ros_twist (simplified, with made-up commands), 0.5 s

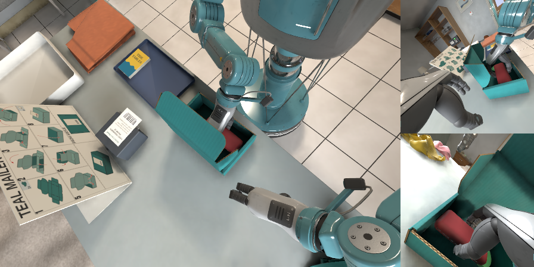R 504 24 856, 2 3 -100, 100 -8 2, 46, tips 15 15 124, 21 76 125, 4 76 125. L 595 201 970, -6 -20 -98, -39 91 -16, 61, tips 15 -8 124, 21 -85 126, 4 -85 125. Base. Camera 633 161 1463, -14 -30 -94, -61 78 -15

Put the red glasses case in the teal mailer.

right_twist: {linear: {x: 0.006, y: -0.001, z: -0.059}, angular: {x: 0.01, y: 0.02, z: 0.00}}
right_gripper: {position: 0.031}
right_thumb: {thumb_x: 0.003, thumb_y: -0.001, thumb_z: 0.000}
right_index: {index_x: 0.000, index_y: 0.000, index_z: 0.000}
right_middle: {middle_x: 0.002, middle_y: 0.000, middle_z: 0.002}
left_twist: {linear: {x: 0.000, y: 0.000, z: 0.000}, angular: {x: 0.00, y: 0.00, z: 0.00}}
left_gripper: {position: 0.062}
left_thumb: {thumb_x: 0.000, thumb_y: 0.000, thumb_z: 0.000}
left_index: {index_x: 0.000, index_y: 0.000, index_z: 0.000}
left_middle: {middle_x: 0.000, middle_y: 0.000, middle_z: 0.000}
cmd_vel: {linear: {x: 0.000, y: 0.000}, angular: {z: 0.000}}
